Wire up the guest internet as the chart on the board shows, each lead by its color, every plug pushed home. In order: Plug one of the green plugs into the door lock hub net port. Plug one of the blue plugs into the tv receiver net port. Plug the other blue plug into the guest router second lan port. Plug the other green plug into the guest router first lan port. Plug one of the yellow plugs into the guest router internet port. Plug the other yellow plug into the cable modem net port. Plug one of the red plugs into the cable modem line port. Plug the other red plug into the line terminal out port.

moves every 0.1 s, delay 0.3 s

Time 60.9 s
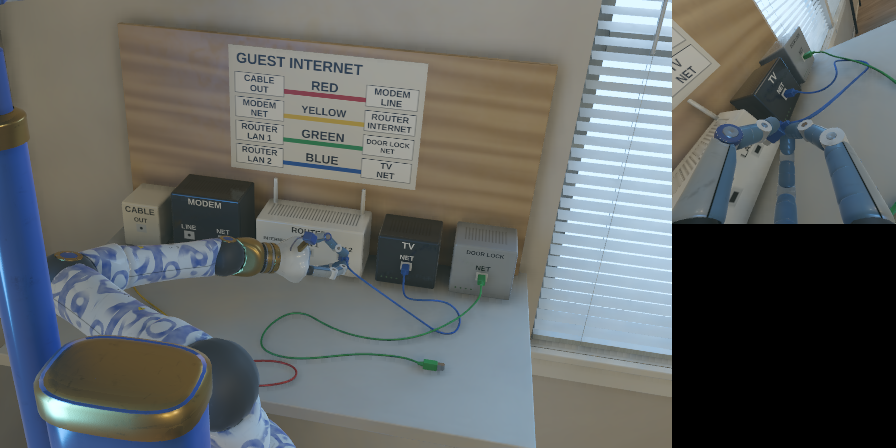C528 R510691565592518535501588452006t500485646i505507644m495508643e407663480

hold
R500500501
hold
hold
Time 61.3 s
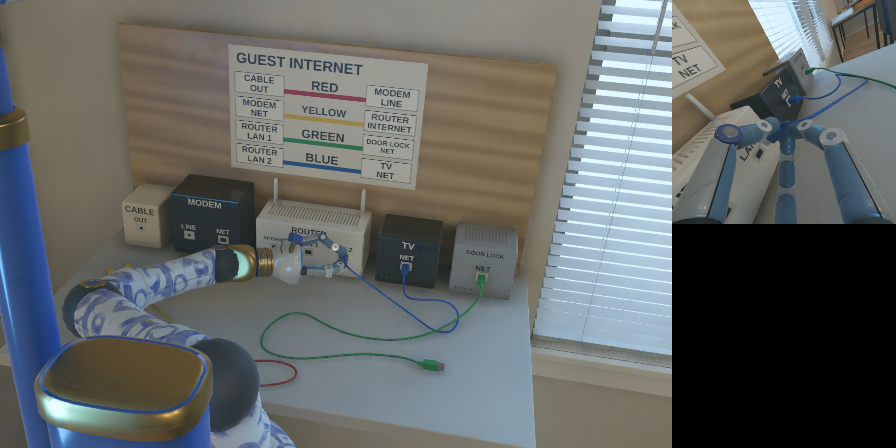C528 R510693569596506526508586450006t500485646i506507644m495508643e412670483

R500501501
R499503502501500500500
R499504503502500500500
R499504503502499501500
R498503504502499501500
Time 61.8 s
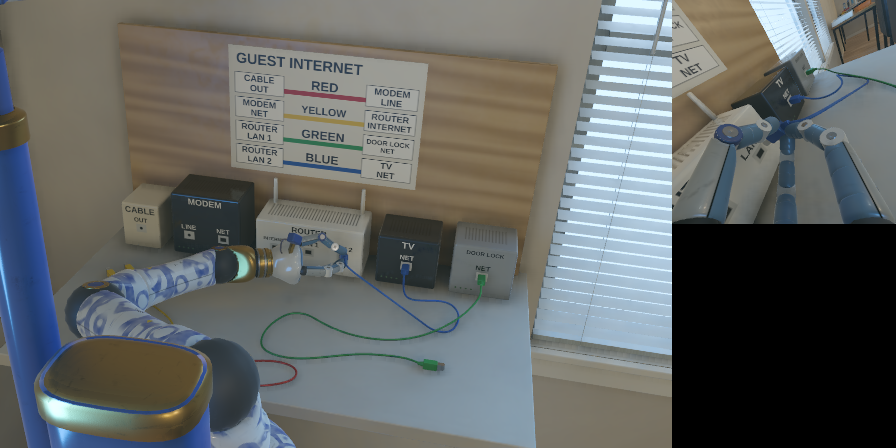C528 R509694570596506527508586450006t500485646i506507644m495508643e412671483

R498503504502500500500
R499504504502500500500
R499504503
R499504503502499501500
